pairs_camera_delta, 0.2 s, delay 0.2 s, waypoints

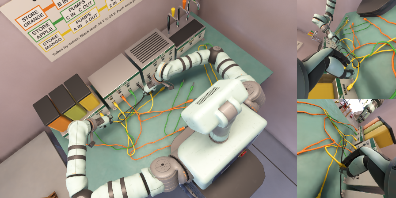R 9 -36 1115, 6 29 96, -91 41 -6, 9, tips 13 26 104, 17 49 105, 4 48 105. L -211 130 1014, 3 30 95, -77 62 -17, 20, tips 12 -23 105, 18 -55 105, 3 -56 105. Base. Camera 1104, -10 -39 -92

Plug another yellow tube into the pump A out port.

R: position x=-55 y=+42 z=-17 rotation rx=-1.4 ry=-6.1 rz=-12.3 grip=-9 thumb thumb_x=+1 thumb_y=+17 thumb_z=-6 index index_x=+0 index_y=-11 index_z=-4 middle middle_x=+0 middle_y=-7 middle_z=-3 | L: position x=+0 y=+0 z=+1 grip=+1 thumb thumb_x=+0 thumb_y=+0 thumb_z=+0 index index_x=+0 index_y=+0 index_z=+0 middle middle_x=+0 middle_y=+0 middle_z=+0 | base forward=+0 left=-1 turn_left=+0.0
